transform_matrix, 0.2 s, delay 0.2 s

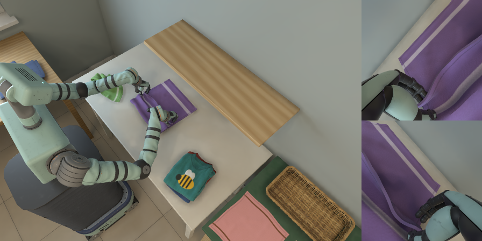R 601 -141 30, -6 0 -100, 100 -1 -6, 24, tips 12 21 105, 18 57 105, 4 57 105. L 601 118 35, -21 1 -98, -98 2 21, 23, tips 13 -21 105, 17 -57 105, 4 -58 105. Base. Camera 170 -743 1276, 33 39 -86, 77 -64 0
right matrix: 0.015 0.998 -0.062 0.601 1.000 -0.015 0.000 -0.141 0.000 -0.062 -0.998 0.030; gripper: 0.024; thumb: 0.012 0.021 0.105; index: 0.018 0.057 0.105; middle: 0.004 0.057 0.105
left matrix: -0.021 -0.977 -0.214 0.601 -1.000 0.020 0.006 0.118 -0.001 0.214 -0.977 0.035; gripper: 0.023; thumb: 0.013 -0.021 0.105; index: 0.017 -0.057 0.105; middle: 0.004 -0.058 0.105
base: 0.000 0.000 0.000

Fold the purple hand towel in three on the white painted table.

right matrix: 0.023 0.999 -0.032 0.604 1.000 -0.024 -0.002 -0.140 -0.003 -0.032 -0.999 0.026; gripper: 0.014; thumb: 0.012 0.027 0.105; index: 0.018 0.052 0.105; middle: 0.004 0.053 0.105
left matrix: -0.012 -0.981 -0.191 0.602 -1.000 0.011 0.006 0.120 -0.004 0.191 -0.982 0.033; gripper: 0.013; thumb: 0.013 -0.027 0.105; index: 0.017 -0.052 0.105; middle: 0.004 -0.053 0.105
